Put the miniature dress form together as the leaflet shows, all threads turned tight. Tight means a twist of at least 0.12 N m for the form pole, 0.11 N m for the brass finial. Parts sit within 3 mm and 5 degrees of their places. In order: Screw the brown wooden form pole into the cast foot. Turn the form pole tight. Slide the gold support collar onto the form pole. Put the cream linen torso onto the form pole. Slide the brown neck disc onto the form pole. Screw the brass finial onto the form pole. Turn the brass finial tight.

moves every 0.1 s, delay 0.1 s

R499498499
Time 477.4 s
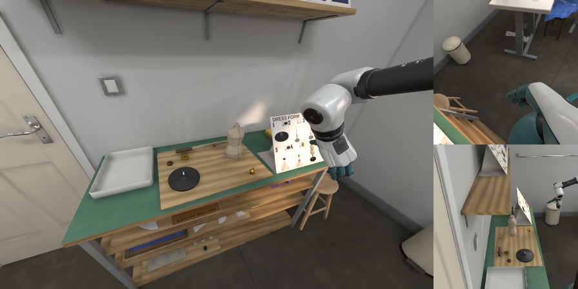C534 R588571342526573563556541428096t515488623i521606624m504606625r487607622l472604602e582494264

R499494498
R499487498e501491498
R499478498501500500500e500482498
R499472498e499476498
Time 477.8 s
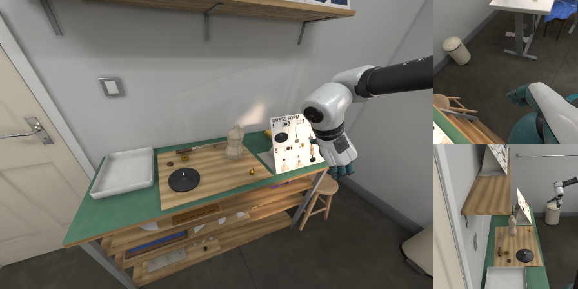C533 R588570343526574563556541428096t515488623i521606624m504606625r487607622l472604602e582495264

R499475497e500478500
R500479499e501480501
R500486499e502485501
hold
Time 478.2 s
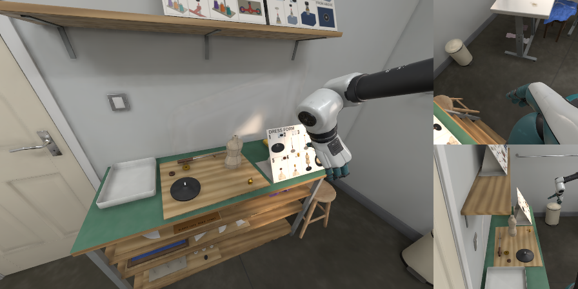C531 R587571347526573563556542428096t515488623i521606624m504606625r487607622l472604602e580496269

R499499499
hold
hold
hold
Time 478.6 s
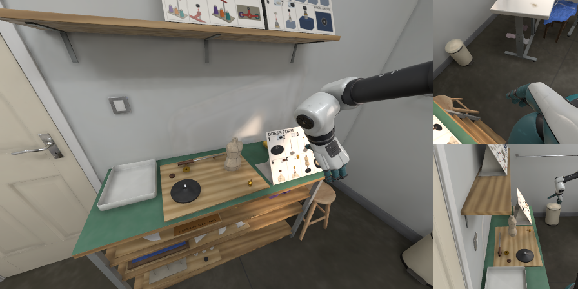C531 R587573348526573563556542428096t515488623i521606624m504606625r487607622l472604602e580495269

hold
B503499507
B509497520
B516496535
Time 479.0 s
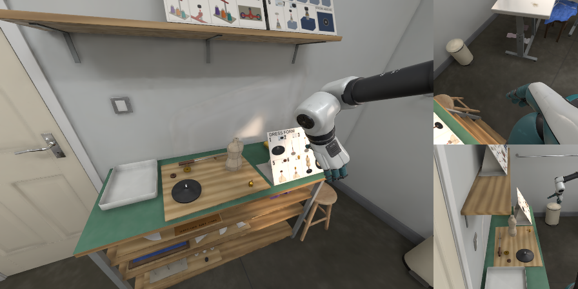C531 R587572348526573563556542429096t515488623i521606624m504606625r487607622l472604602e580495269

B523495549
B528494559
B532493567
B533492572
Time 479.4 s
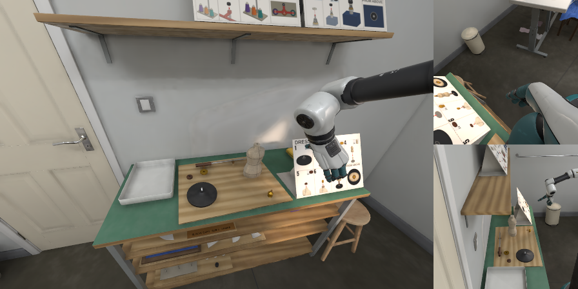C531 R587572348526573563556542428096t515488623i521606624m504606625r487607622l472604602e581495266

B533492573
B532493569
B529494562
B525494553
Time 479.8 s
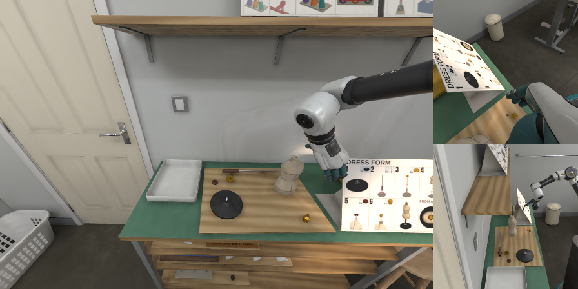C531 R587572348526573563556542428096t515488623i521606624m504606625r487607622l472604602e580495265

B519495542
B512497527
hold
hold
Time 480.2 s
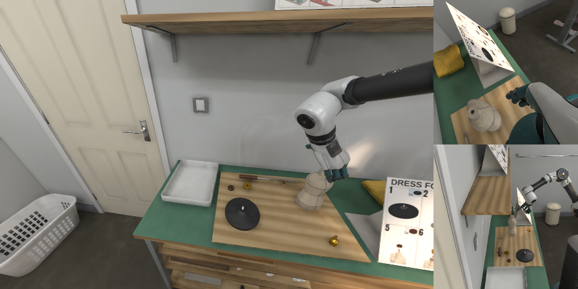C531 R587572347526573563556542428096t515488623i521606624m504606625r487607622l472604602e581495267

hold
hold
hold
hold
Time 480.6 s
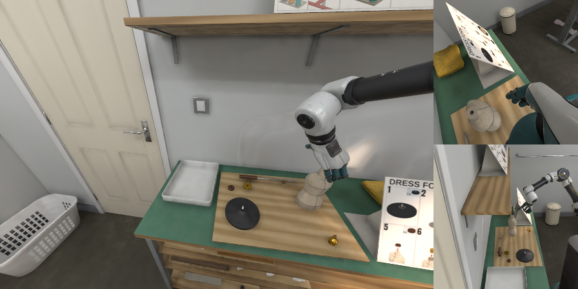C531 R587572348526573563556542428096t515488623i521606624m504606625r487607622l472604602e580495270

hold
hold
hold
hold
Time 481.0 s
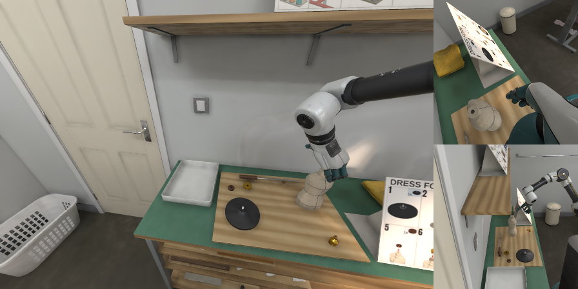C531 R587572348526573563556542428096t515488623i521606624m504606625r487607622l472604602e580495269

Ri501500500r500492501l500499501
Ri502500500m501500500r500462496l502480507
Rm502500500r502437471l505448499
R499498499i502500500m502500500r502445450l507437472
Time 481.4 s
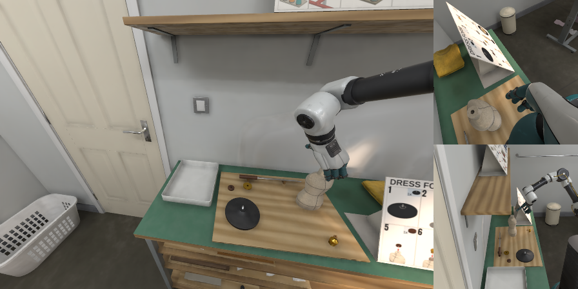C531 R587572348526573563556542428096t515488623i522605624m504606625r487583622l473593607e580495269

Rr502471451l505457452
Rr501494471
Rl500500480
Rr501501497
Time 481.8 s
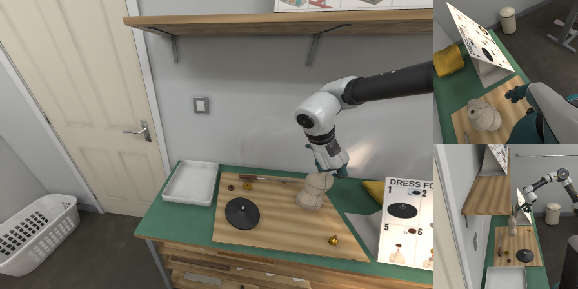C531 R587572348526573563556542428096t515488623i524605624m506606625r490540568l478539563e580495269

R498500498500500501500l501500498
R495503498501500503500r500501499
R492511499502501508500
R490523502504503515500
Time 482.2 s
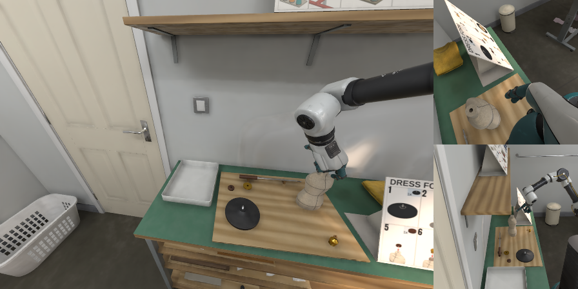C531 R586574348524573564554544429096t515488623i524605624m506606625r490541566l479539560e581495269

R489536505506505521500
R486545506507507527500
R483547506508509530500
R481544505509512532500
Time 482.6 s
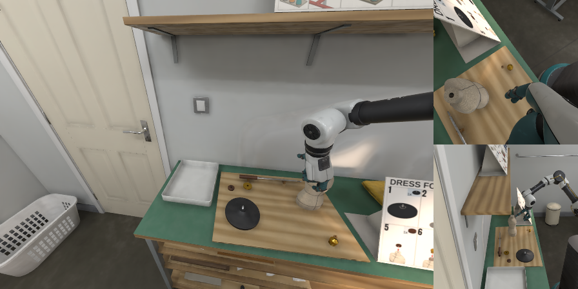C531 R581590350506573568531564429096t515488623i524605624m506606625r490541566l479539560e590503271

R481540505509514531500
R483535505508516530500
R486531504508517529500
R489529504507519529500
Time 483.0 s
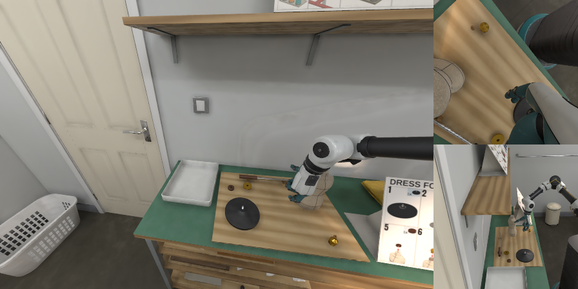C531 R574604353493565576492575435096t515488623i524605624m506606625r490541566l479539560e604520270

R492526504506520527500
R495523503506520524500
R498517502505517519500
R499511501503512514500
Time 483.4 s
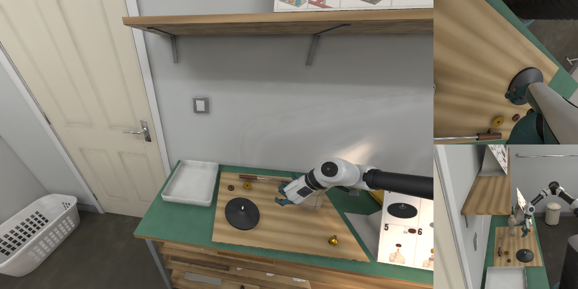C531 R571617356494554584443567453096t515488623i524605624m506606625r490541566l479539560e614538265

R500505500501507508500
hold
hold
R499498499
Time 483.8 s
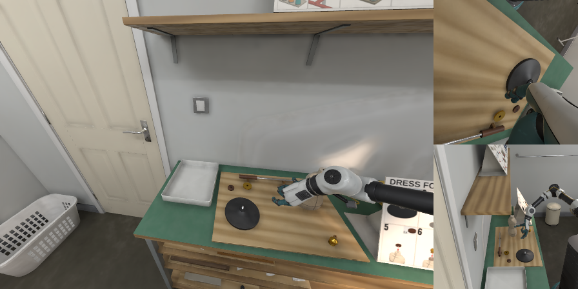C531 R571619356496552585433562459096t515488623i524605624m506606625r490541566l479539560e617545263

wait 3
R498497498
hold
R498497498
hold
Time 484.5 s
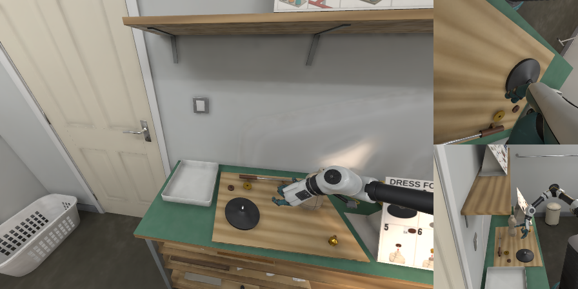C531 R571619356496552585433562459096t515488623i524605624m506606625r490541566l479539560e617545262

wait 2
R499497500501500500500
R497495501501502502500
R495493503502505504500
R493489506503508507500
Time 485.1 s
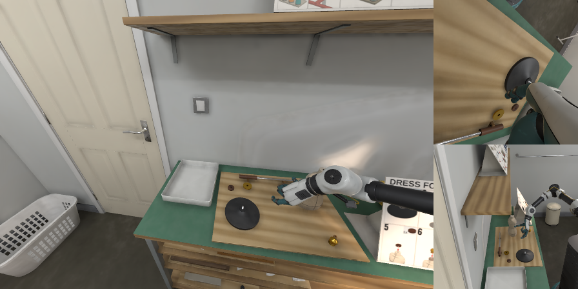C531 R570618356496551586432561460096t515488623i524605624m506606625r490541566l479539560e617545262

R491485509505510510500
R490482511505513513500
R490478512506516516500
R490475513506518518500
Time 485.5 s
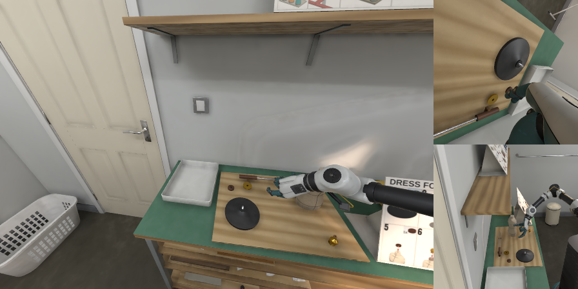C531 R567612361503546589417551477096t515488623i524605624m506606625r490541566l479539560e618546262

R491472513507519521500
R493469513507521524500
R496467512507523527500
R498466511506524529500
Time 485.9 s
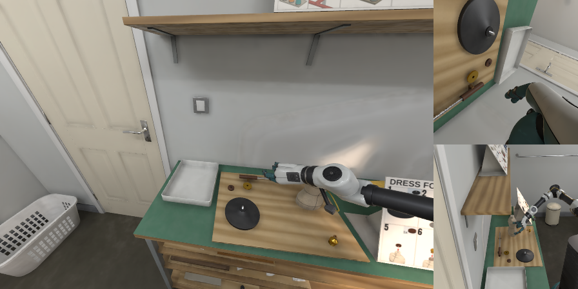C531 R565600367516541590403522507096t515488623i524605624m506606625r490541566l479539560e618547260

R502467509506524530500
R506467507506525531500
R510469505506525533500
R512471502505525533500
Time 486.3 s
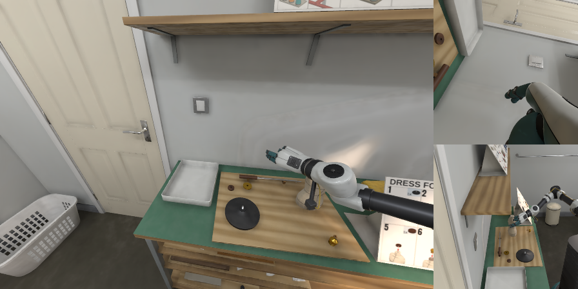C531 R567588371529545585411479541096t515488623i524605624m506606625r490541566l479539560e619551258

R515474500505525533500
R517478497505524532500
R518482494505523531500
R518486491505523530500
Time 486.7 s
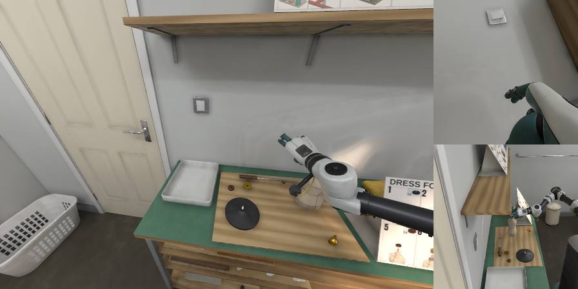C531 R573580371533554578444445562096t515488623i524605624m506606625r490541566l479539560e620554257

R518489490505522528500
R517491489504521525500
R516494488504519522500
R514496487503517519500
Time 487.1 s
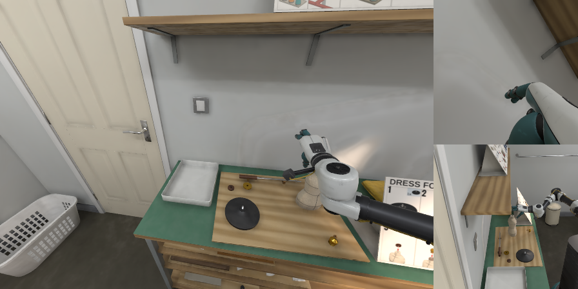C531 R582575367532564570497427568096t515488623i524605624m506606625r490541566l479539560e621557256

R513498488503515517500
R510498489503513515500
R508499490502511512500
R506499491501509508500
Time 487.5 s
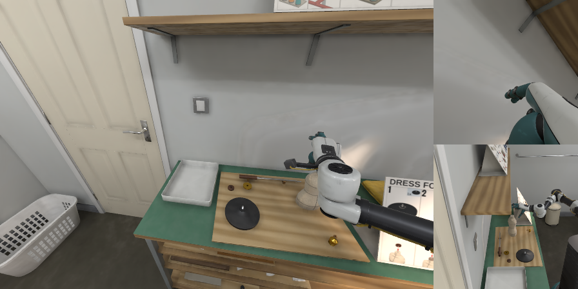C531 R587575362530568567529427562096t515488623i524605624m506606625r490541566l479539560e621560255

R504499494501507505500
R501499496501504503500
hold
hold
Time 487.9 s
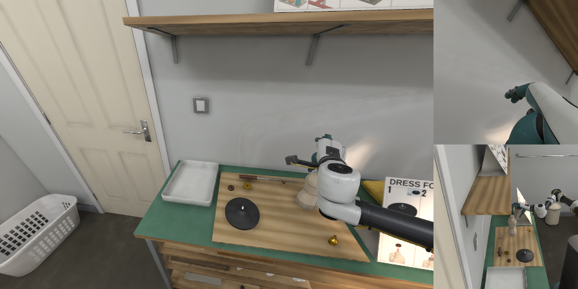C531 R589576359530570565539429558096t515488623i524605624m506606625r490541566l479539560e621559255

hold
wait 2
R498498500
hold
hold
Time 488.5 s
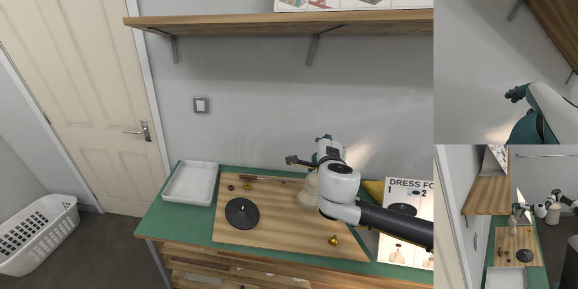C531 R589576359530570565539429558096t515488623i524605624m506606625r490541566l479539560e621559255

R498499500
hold
hold
R498494499500501501500
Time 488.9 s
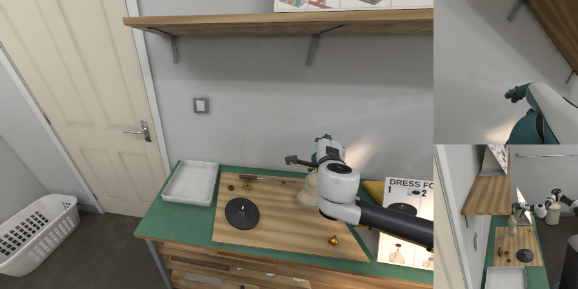C531 R589576360530570565539429558096t515488623i524605624m506606625r490541566l479539560e621559255

R500489499500502502500
R506480500500505504500
R514473501500507507500
R521462500500510512500
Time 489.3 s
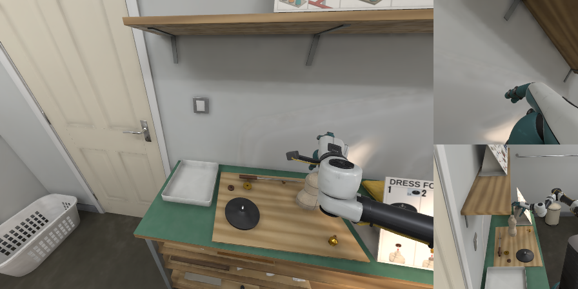C531 R590572359530571564543430557096t515488623i524605624m506606625r490541566l479539560e621557255

R525455496499511516500
R524448490498511519500
R521447483497510521500
R516448476497507523500
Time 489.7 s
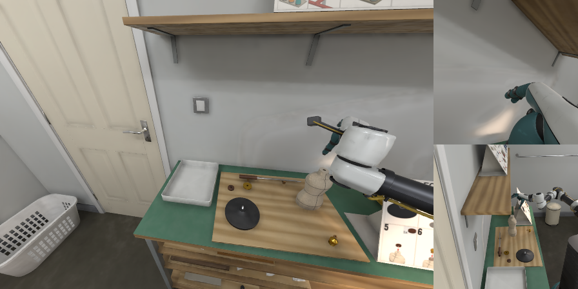C531 R600556358523578559565443551096t515488623i524605624m506606625r490541566l479539560e621553254

R511453472497504522500
R505462473498501519500
R501470476498500515500
R498481483498499510500
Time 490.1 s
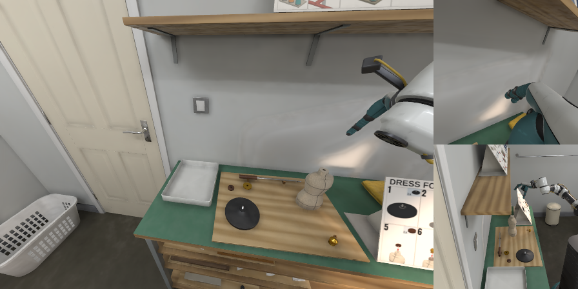C531 R605537348502584555582468547096t515488623i524605624m506606625r490541566l479539560e621546249

R498487489499499506500
R498493496
hold
hold
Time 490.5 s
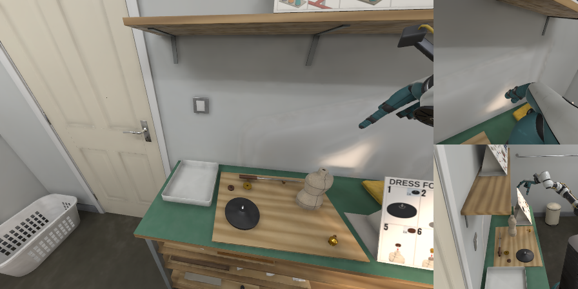C531 R604532342492584553584477549096t515488623i524605624m506606625r490541566l479539560e621544246

hold
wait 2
R498497500
hold
hold
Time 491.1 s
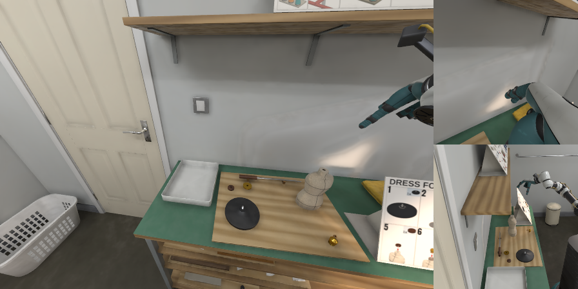C531 R604532342492584553584477549096t515488623i524605624m506606625r490541566l479539560e621543246

R498497501
hold
hold
hold
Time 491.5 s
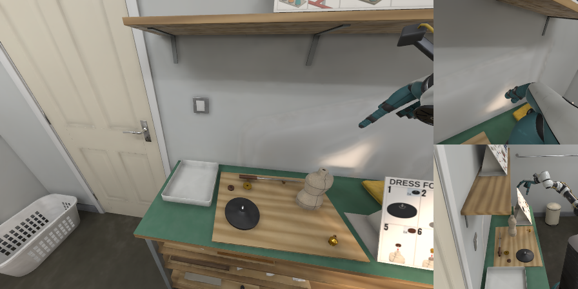C531 R604532343492584553584477549096t515488623i524605624m506606625r490541566l479539560e621542245

hold
R500498501500499500500
R501498503
R503499506501499501500
R505501509501498501500
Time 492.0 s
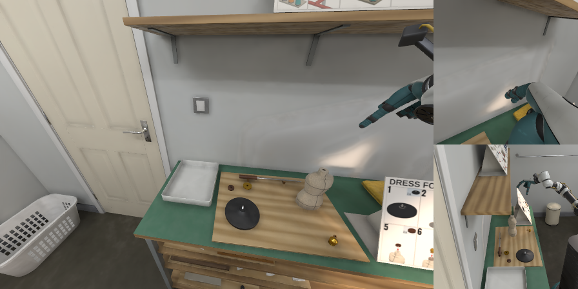C531 R605532343491584553584477550096t515488623i524605624m506606625r490541566l479539560e621543246

R507503512501497501500
R509504514501497501500
R510506516501496501500
R511509519501496501500
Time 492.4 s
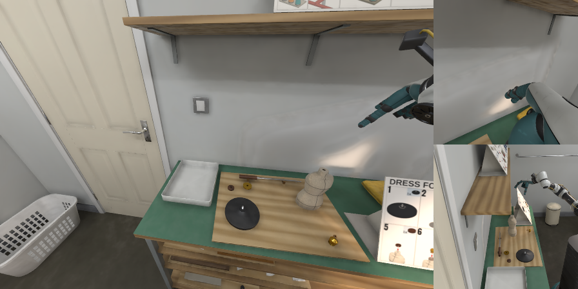C531 R608534347488583554582478552096t515488623i524605624m506606625r490541566l479539560e621549250

R512513522501496501500
R513517524501496501500e492535526
R511521526500495501500e489539529
R510526528499495500500e486537529
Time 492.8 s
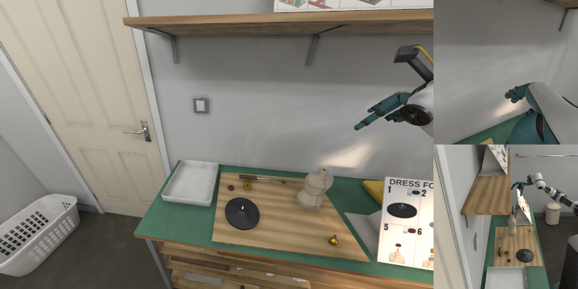C531 R614540356483583554579479557096t515488623i524605624m506606625r490541566l479539560e620561258

R508530530499495499500e484535528
R505536532498495499500
R501540532497494499500
R496545533496493499500
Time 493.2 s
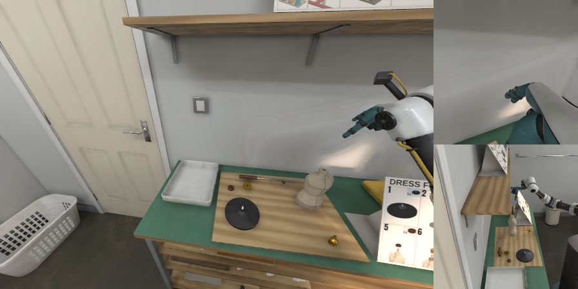C531 R617553368479584550574480564096t515488623i524605624m506606625r490541566l479539560e612576271

R490548532496493498500
R484551532495492497500
R478553531494491497500
R472553529493491496500
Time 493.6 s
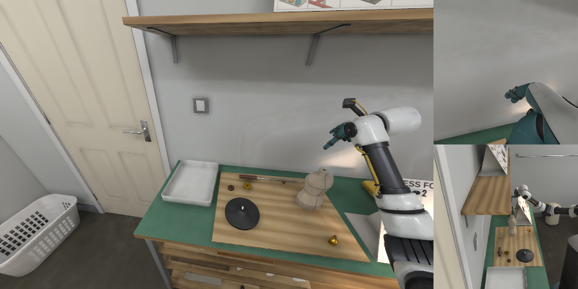C531 R614574382475587542566484573096t515488623i524605624m506606625r490541566l479539560e600589282

R465553527493490496500
R459552525493489495500
R457549522493488495500
R453547519493488495500
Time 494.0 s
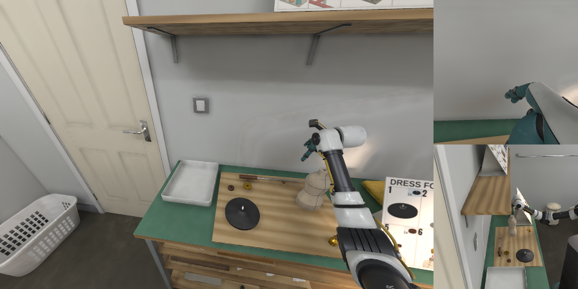C531 R603594392475592531556488582096t515488623i524605624m506606625r490541566l479539560e584599292

R451542516494487494500
R450538513494487494500
R451534510495488495500
R453529508495488495500
